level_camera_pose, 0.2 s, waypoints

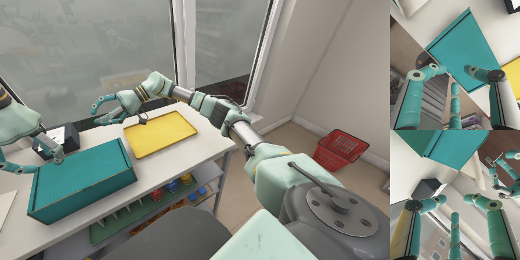R -331 309 421, -81 30 -50, -15 -94 -32, 40, tips 0 -27 146, 24 14 147, -24 14 147. L -363 291 228, 0 100 0, -43 0 90, 39, tips 0 28 146, 24 -14 146, -24 -14 147. Base. Camera 1287, 0 65 76, 100 0 0
R417577355419530450485406468040t500500500i500500500m500500500 L409573307500600500457500590039t500500500i500500500m500500500 B500500500

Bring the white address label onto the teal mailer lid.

R413576363412521457481402489040 L409573307500600500457500590040
